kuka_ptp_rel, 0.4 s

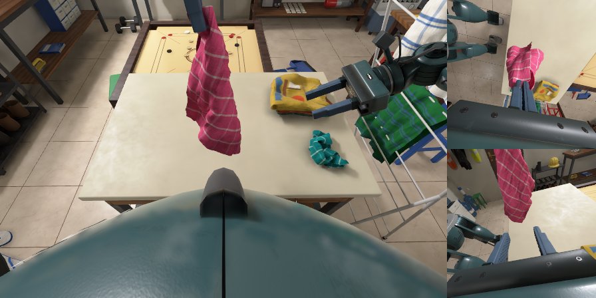R joints 71 67 -81 94 -35 64 -85, 451 -206 1030, -2 89 -46, 100 2 0, 50. L joints 103 22 -72 87 106 -103 -18, 449 39 1204, 0 -19 -98, 100 1 0, 2. Torso joints 436. Base. Head 0 55. Camera 101 0 1353, 57 0 -82, 0 -100 0

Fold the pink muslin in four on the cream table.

R: PTP_REL {A1 -9.83, A2 -2.86, A3 1.87, A4 -6.55, A5 12.21, A6 1.31, A7 -14.89}
L: PTP_REL {A1 4.09, A2 -1.09, A3 -4.14, A4 -2.20, A5 2.66, A6 -0.21, A7 -0.98}
L: GRIP(0.0)
SET_torso({t1 -2.5})
